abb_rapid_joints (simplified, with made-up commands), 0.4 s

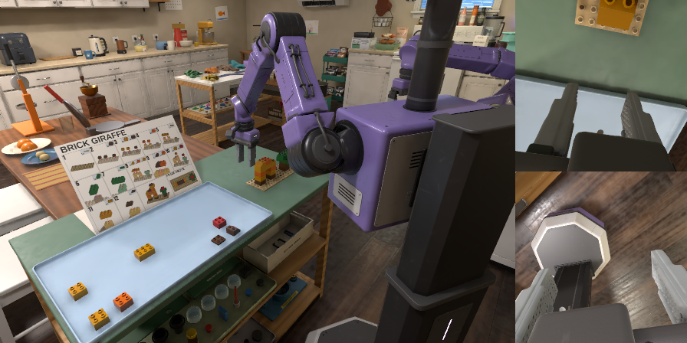R joints 155 70 51 129 79 119 -167, 355 -260 291, 0 0 -100, 0 -100 0, 94. L joints 147 0 -4 104 17 -50 -54, 503 272 137, 1 0 -100, -87 -49 0, 45. Torso joints 688. Base. Camera -465 564 618, 84 -29 -46, -34 -94 -2
T_ROB_R: MoveAbsJ [154.9,70.0,51.5,129.0,79.3,119.4,-166.9], v10, fine, tool0;
T_ROB_R: g_MoveTo 94.0;
T_ROB_L: MoveAbsJ [146.9,-0.2,-4.4,104.0,17.1,-49.6,-53.9], v10, fine, tool0;
T_ROB_L: g_MoveTo 44.6;
Set_torso [688.1];
Set_base [0.0,0.0,0.0];

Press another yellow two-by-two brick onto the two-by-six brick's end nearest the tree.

T_ROB_R: MoveAbsJ [155.0,69.9,51.5,128.9,79.4,119.4,-166.9], v10, fine, tool0;
T_ROB_L: MoveAbsJ [151.9,9.6,-16.6,113.2,10.3,-43.2,-67.2], v300, fine, tool0;
Set_base [0.1,-0.1,0.0];
